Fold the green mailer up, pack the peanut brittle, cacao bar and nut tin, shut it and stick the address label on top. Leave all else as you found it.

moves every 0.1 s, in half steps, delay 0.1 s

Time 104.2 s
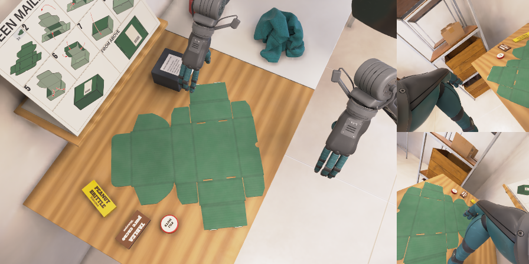C564 R493728411500600501453500412096t515488623i521606624m504606625r487607622e544699510 L575709337500600499548500588096t515512623i521394624m504394625r487393622e654723361

hold
R500496500 L500496500
R500486500e500486500 L500486500e500486500
R500470500e500470500 L500470500e502470501
R500458500e500458500 L500458500e500458500
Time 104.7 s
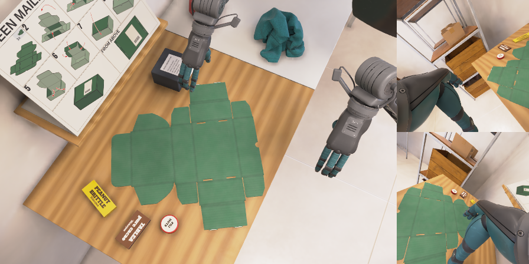C564 R493727411500600501453501412096t515488623i521606624m504606625r487607622e544698510 L575708337500600500548500588096t515512623i521394624m504394625r487393622e653722361

R500450500e498456499 L500450500e496454499
R500448500e496456499 L500450500e494454498
R498454499e498458499 L498454499e498456499
R500458500e500458500 L500456500e498456499
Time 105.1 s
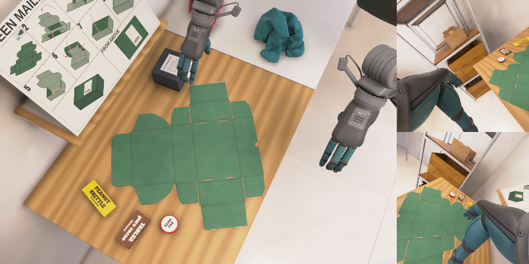C564 R493715411500600501453500412096t515488623i521606624m504606625r487607622e544689510 L575697337500600499548500588096t515512623i521394624m504394625r487393622e653712361

R500458500e500458500 L500456500e500458500
R500458500e500458500 L500460500e500458500
R500458500e500458500 L500460500e500458500
R500460500e500458500 L500460500e500458500
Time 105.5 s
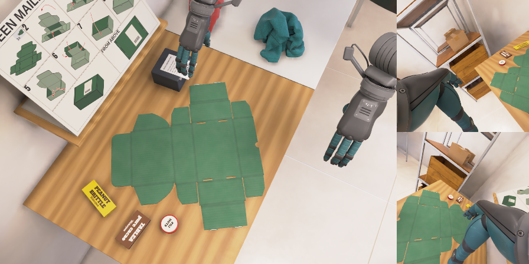C564 R493706411500600501453500412096t515488623i521606624m504606625r487607622e544680510 L575687337500600499548500588096t515512623i521394624m504394625r487393622e652703360

R500460500e500458500 L500458500e500458500
R500460500e500458500 L500458500e500458500
R500466500e502460501 L500466500e504462501
R500478500e504466501 L500478500e508470503
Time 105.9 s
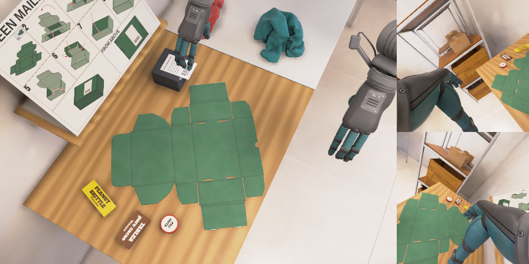C564 R493698411500600501453500412096t515488623i521606624m504606625r487607622e544671510 L575680337500600499548500588096t515512623i521394624m504394625r487393622e653694360

hold
hold
hold
hold
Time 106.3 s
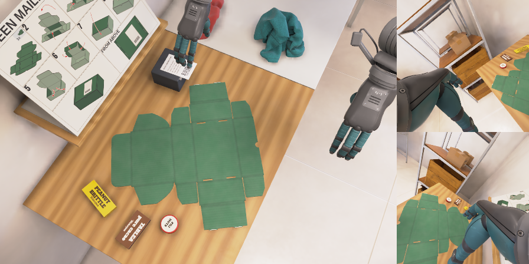C564 R493696411500600501453501412096t515488623i521606624m504606625r487607622e544667510 L575677337500600499548500588096t515512623i521394624m504394625r487393622e654690361

hold
R533514477496490501500 L531526483497510503500e560516474
R566532455491480501500 L562552466495522509500e610540481
R585542442487478500500 L583566456492526510500e630550502
R580540445487478500500 L577564461494526511500e633542514
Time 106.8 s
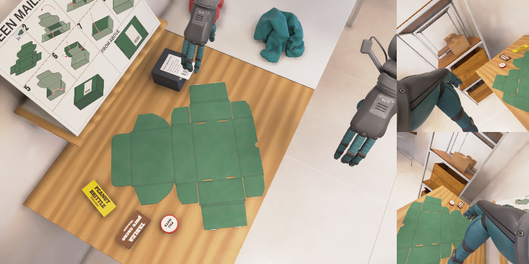C564 R499699406500600498459498409096t515488623i521606624m504606625r487607622e545668510 L581682333497600497554504584096t515512623i521394624m504394625r487393622e665694358

R576536446489476501500 L573564459492524510500
R579538442489476501500 L576564456492524510500
R580540445487476500500 L576564458492526510500
R579540447487476500500 L575562460494526511500
